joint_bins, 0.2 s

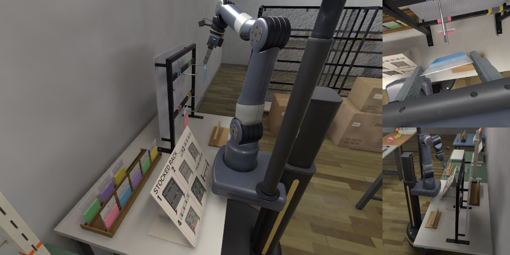R joints 56 1 72 16 95 118, 306 -255 544, 32 0 -95, 15 -99 5, 81. Torso joints 510. Base. Camera 87 706 749, 25 -81 -53, -95 -30 1

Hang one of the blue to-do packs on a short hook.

127 129 149 134 104 139 178 128 128 128 128
